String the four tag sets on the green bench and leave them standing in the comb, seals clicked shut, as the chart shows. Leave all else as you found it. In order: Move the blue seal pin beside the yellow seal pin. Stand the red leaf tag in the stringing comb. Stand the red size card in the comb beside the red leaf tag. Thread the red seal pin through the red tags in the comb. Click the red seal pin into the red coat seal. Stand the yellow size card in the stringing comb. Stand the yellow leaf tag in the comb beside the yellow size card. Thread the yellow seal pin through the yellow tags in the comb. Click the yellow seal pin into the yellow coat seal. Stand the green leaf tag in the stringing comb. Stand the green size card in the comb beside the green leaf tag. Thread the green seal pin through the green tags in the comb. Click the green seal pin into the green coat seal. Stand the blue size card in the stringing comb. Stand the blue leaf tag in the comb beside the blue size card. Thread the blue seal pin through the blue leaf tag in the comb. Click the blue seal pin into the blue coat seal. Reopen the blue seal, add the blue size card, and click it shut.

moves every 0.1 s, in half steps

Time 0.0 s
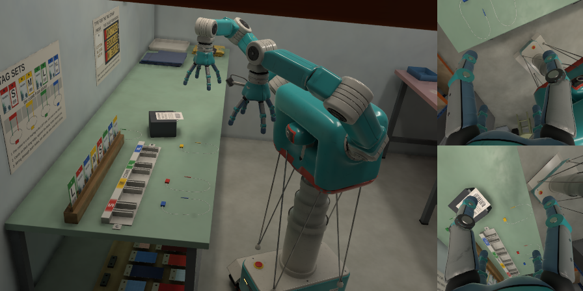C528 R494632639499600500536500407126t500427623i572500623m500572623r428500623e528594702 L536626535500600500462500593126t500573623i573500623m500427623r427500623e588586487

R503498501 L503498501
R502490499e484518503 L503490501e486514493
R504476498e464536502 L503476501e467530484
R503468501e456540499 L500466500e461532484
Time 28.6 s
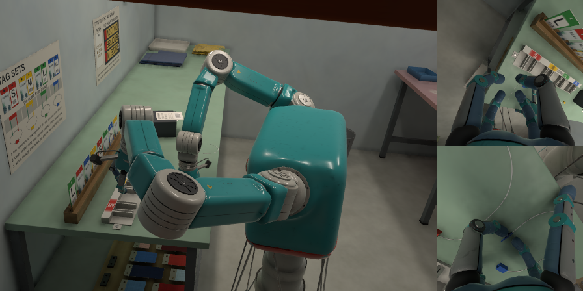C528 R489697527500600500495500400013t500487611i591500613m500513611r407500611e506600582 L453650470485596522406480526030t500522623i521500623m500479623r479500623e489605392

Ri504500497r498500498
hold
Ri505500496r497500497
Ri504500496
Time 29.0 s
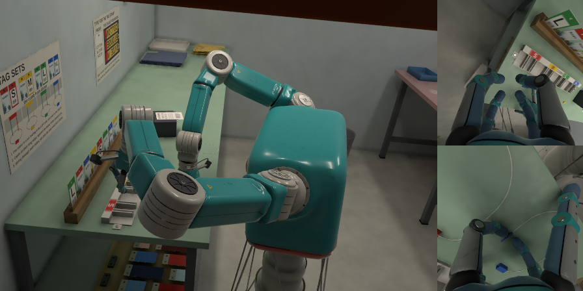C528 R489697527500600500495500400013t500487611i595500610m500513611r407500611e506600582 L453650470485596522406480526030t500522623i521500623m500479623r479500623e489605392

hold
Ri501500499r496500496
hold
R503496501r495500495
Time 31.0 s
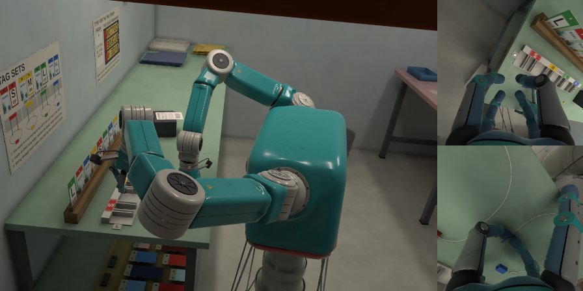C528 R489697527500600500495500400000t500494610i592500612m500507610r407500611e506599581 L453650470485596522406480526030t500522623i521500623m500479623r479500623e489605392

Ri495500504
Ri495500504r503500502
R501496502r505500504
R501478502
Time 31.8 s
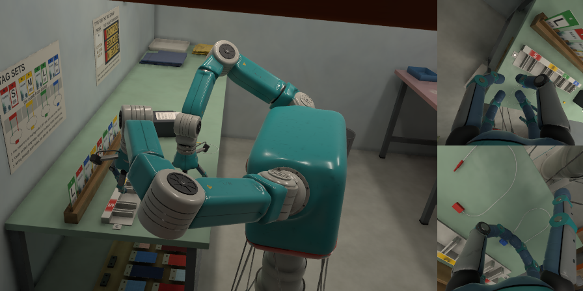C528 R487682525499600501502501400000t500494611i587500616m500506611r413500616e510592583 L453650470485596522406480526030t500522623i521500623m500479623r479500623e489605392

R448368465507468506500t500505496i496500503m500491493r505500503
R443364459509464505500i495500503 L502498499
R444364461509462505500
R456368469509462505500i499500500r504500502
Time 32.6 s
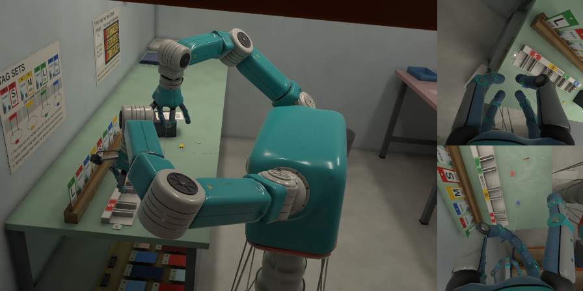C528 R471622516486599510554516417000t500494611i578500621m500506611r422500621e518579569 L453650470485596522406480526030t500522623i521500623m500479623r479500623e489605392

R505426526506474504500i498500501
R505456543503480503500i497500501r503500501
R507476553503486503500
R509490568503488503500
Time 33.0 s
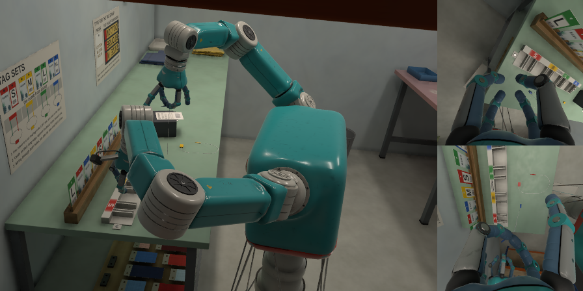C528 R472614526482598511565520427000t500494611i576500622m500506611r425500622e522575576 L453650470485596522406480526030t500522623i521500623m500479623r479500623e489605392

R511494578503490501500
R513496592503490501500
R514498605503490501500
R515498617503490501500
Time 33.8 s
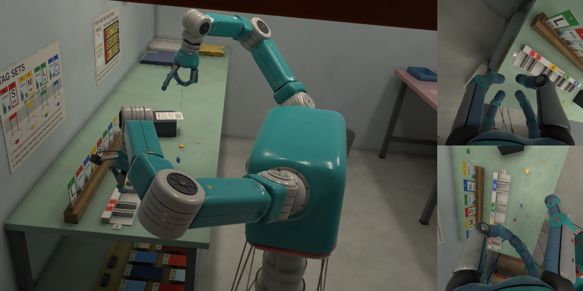C528 R477614574478597511574524438000t500494611i575500622m500506611r425500622e538578618 L453650470485596522406480526030t500522623i521500623m500479623r479500623e489605392

R518498636503488501500e561530578
R516496636503490501500e562532569
R517498638503490501500e560534559
R519498637503490501500e559534551
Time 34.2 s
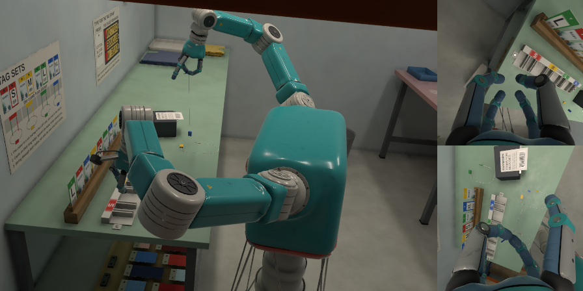C528 R481614608475596510580526446000t500494611i575500622m500506611r425500622e552585634 L453650470485596522406480526030t500522623i521500623m500479623r479500623e489605392

R519498637503490501500e555532542
R516496636503490503500e547528534
R516498636505490502500e540526527
R517498634503490501500
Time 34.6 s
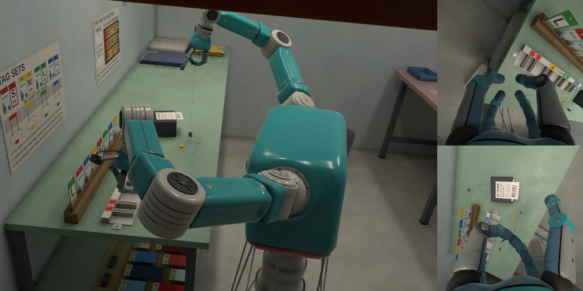C528 R484614639473596511583529453000t500494611i575500622m500506611r425500622e562592642 L453650470485596522406480526030t500522623i521500623m500479623r479500623e489605392

R518498629503488501500
R516496621503488503500
R515496609503490503500
R512498595503490503500
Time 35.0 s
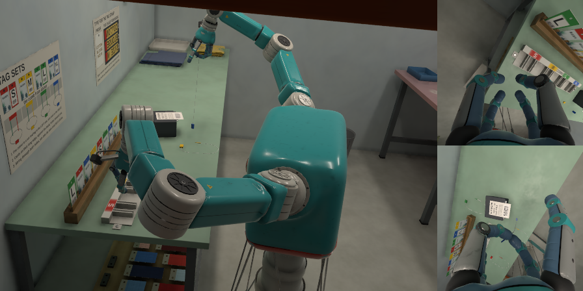C528 R486613662471595510586530459000t500494611i575500622m500506611r425500622e565596645 L453650470485596522406480526030t500522623i521500623m500479623r479500623e489605392

R511498582504490500500
R510496570504490500500
R509496557503488503500
R507498543503488503500
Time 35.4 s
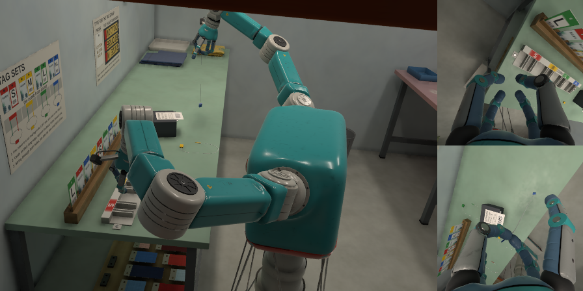C528 R488614680469595509589532468000t500494611i575500622m500506611r425500622e562597645 L453650470485596522406480526030t500522623i521500623m500479623r479500623e489605392

R505498533503490501500
R501496519503490501500
R501496508503490503500
hold
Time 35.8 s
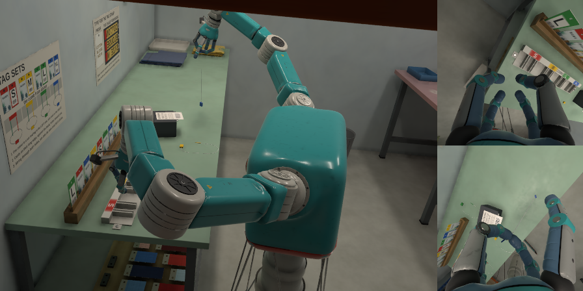C528 R489614683467594509591534476000t500494611i575500622m500506611r425500622e560597644 L453650470485596522406480526030t500522623i521500623m500479623r479500623e489605392

hold
hold
hold
hold
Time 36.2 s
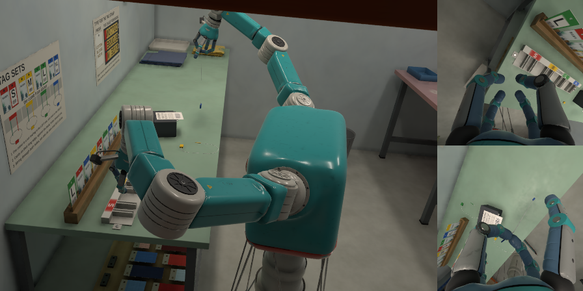C528 R489614683467594509591534476000t500494611i575500622m500506611r425500622e560597644 L453650470485596522406480526030t500522623i521500623m500479623r479500623e489605392

hold
hold
hold
hold
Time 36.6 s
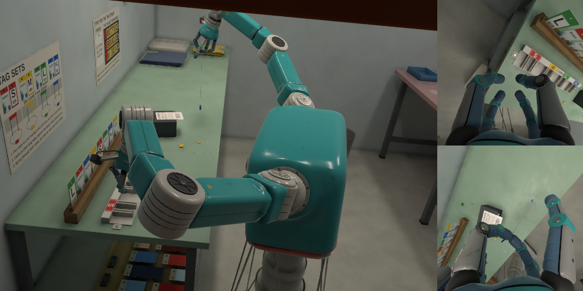C528 R489614683467594509591534476000t500494611i575500622m500506611r425500622e560597644 L453650470485596522406480526030t500522623i521500623m500479623r479500623e489605392

hold
hold
hold
hold
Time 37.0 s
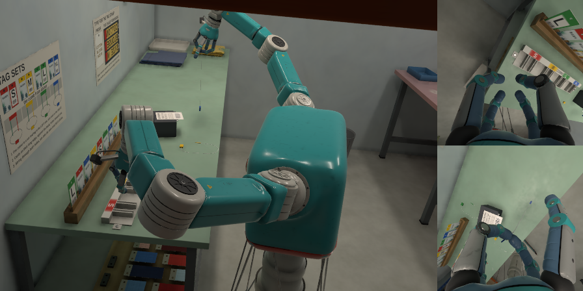C528 R489614683467594509591534475000t500494611i575500622m500506611r425500622e560597644 L453650470485596522406480526030t500522623i521500623m500479623r479500623e489605392

hold
hold
hold
hold
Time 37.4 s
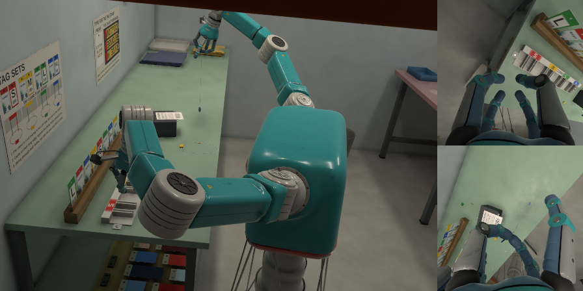C528 R489614683467594509591534475000t500494611i575500622m500506611r425500622e560597644 L453650470485596522406480526030t500522623i521500623m500479623r479500623e489605392

hold
hold
hold
hold
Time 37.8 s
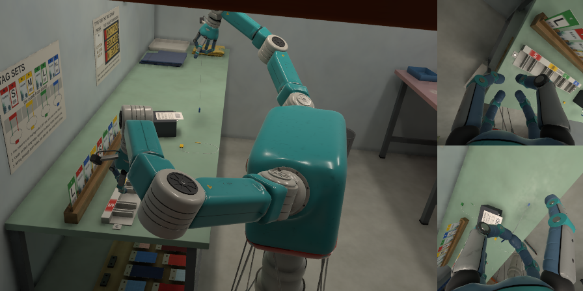C528 R489614683467594509591534475000t500494611i575500622m500506611r425500622e560597644 L453650470485596522406480526030t500522623i521500623m500479623r479500623e489605392

hold
hold
hold
hold
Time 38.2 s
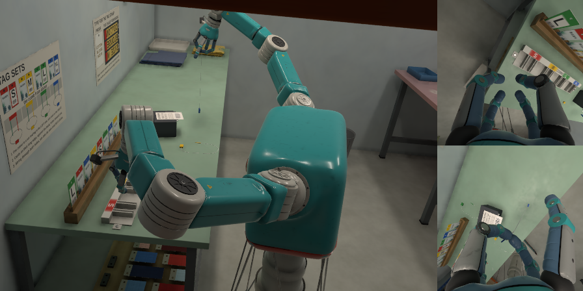C528 R489614683467594509591534475000t500494611i575500622m500506611r425500622e560597644 L453650470485596522406480526030t500522623i521500623m500479623r479500623e489605392

hold
hold
hold
hold
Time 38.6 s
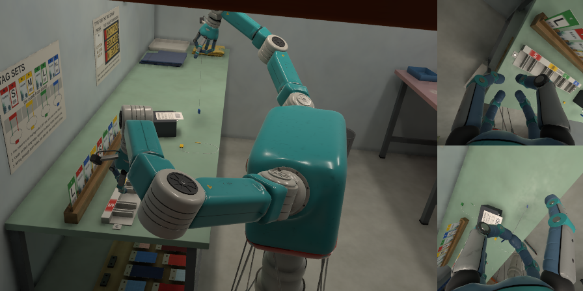C528 R489614683467594509591534475000t500494611i575500622m500506611r425500622e560597644 L453650470485596522406480526030t500522623i521500623m500479623r479500623e489605392

hold
hold
hold
hold
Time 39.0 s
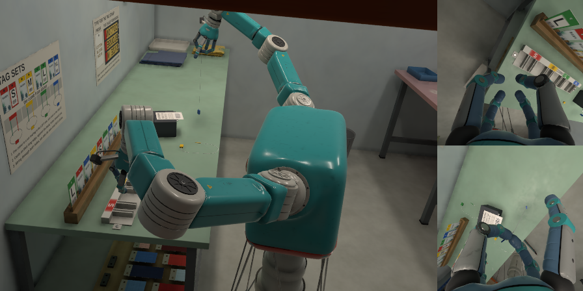C528 R489614683467594509591534475000t500494611i575500622m500506611r425500622e560597644 L453650470485596522406480526030t500522623i521500623m500479623r479500623e489605392

hold
hold
hold
hold
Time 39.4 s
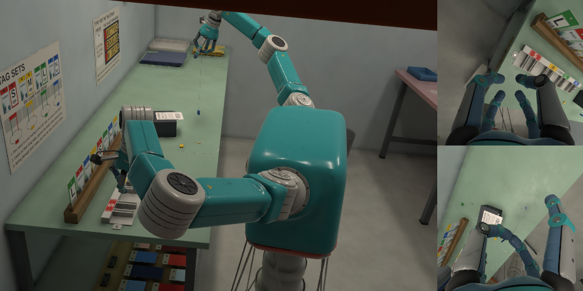C528 R489614683467594509591534475000t500494611i575500622m500506611r425500622e560597644 L453650470485596522406480526030t500522623i521500623m500479623r479500623e489605392

hold
hold
hold
hold
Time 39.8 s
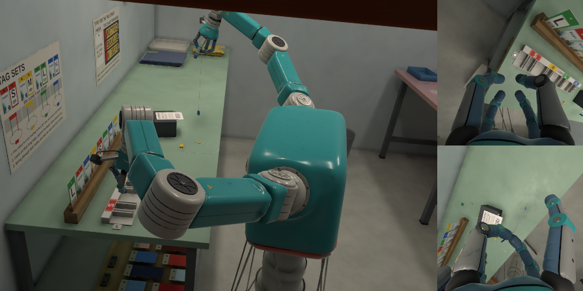C528 R489614683467594509591534475000t500494611i575500622m500506611r425500622e560597644 L453650470485596522406480526030t500522623i521500623m500479623r479500623e489605392

hold
hold
hold
hold
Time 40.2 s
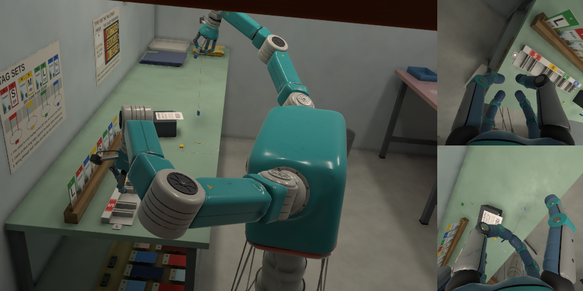C528 R489614683467594509591534475000t500494611i575500622m500506611r425500622e560597644 L453650470485596522406480526030t500522623i521500623m500479623r479500623e489605392

hold
hold
R504518509
R504542516
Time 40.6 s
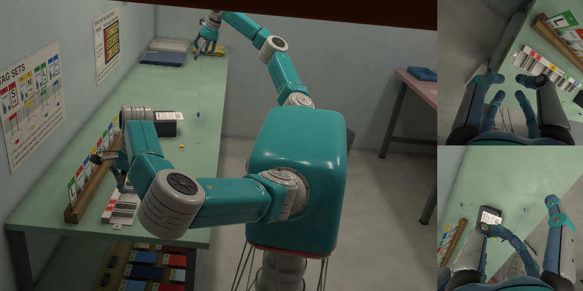C528 R489617685467594509591534475000t500494611i575500622m500506611r425500622e561598645 L453650470485596522406480526030t500522623i521500623m500479623r479500623e489605392

R509562516497502499500e527518512
R515574509497506497500
R527578486496514495500
R535576466495520493500
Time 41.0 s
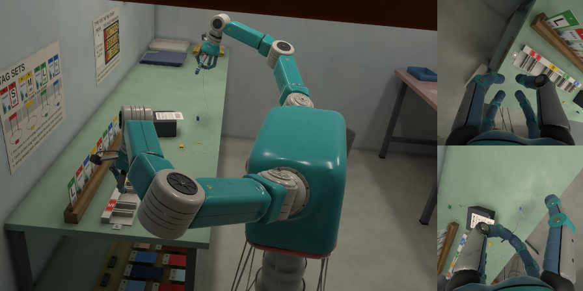C528 R492631685470595509590531470000t500494611i575500622m500506611r425500622e569603648 L453650470485596522406480526030t500522623i521500623m500479623r479500623e489605392

R538574456495522493500
R537574454495522493500
R533576456494520492500
R531578454494520492500
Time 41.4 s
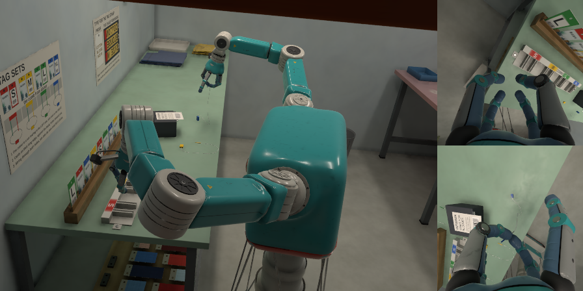C528 R500651674478597509585524452000t500494611i575500622m500506611r425500622e581606650 L453650470485596522406480526030t500522623i521500623m500479623r479500623e489605392

R526578454492522492500
R524578455492522492500
R520580455494522492500
R514578451494524492500
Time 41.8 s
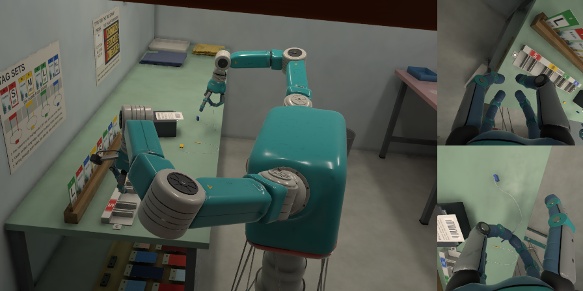C528 R505669664485599508576516437000t500494611i575500622m500506611r425500622e584609651 L453650470485596522406480526030t500522623i521500623m500479623r479500623e489605392

R505574444492526491500
R497570441492528491500
R485562443493530490500e453504502
R475552446493528490500e439502500
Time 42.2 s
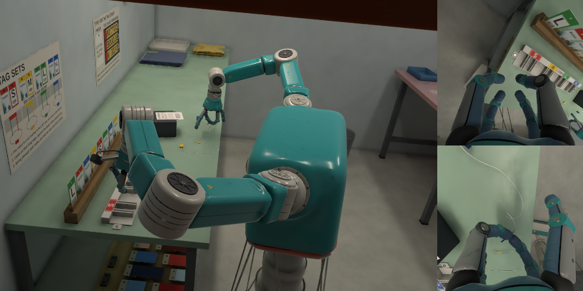C528 R504683652493600504564508423000t500494611i575500622m500506611r425500622e577611652 L453650470485596522406480526030t500522623i521500623m500479623r479500623e489605392

R465538454494522492500
R463530464496518495500
R465524469496514495500
R472522475497512497500
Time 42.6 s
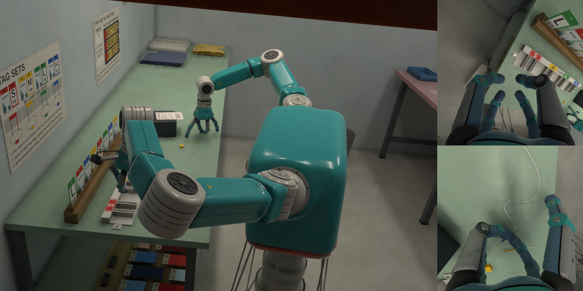C528 R495692643500600501551501414000t500494611i575500622m500506611r425500622e564612651 L453650470485596522406480526030t500522623i521500623m500479623r479500623e489605392

R483520485
R495516493500502500500
R501512497
R502510499
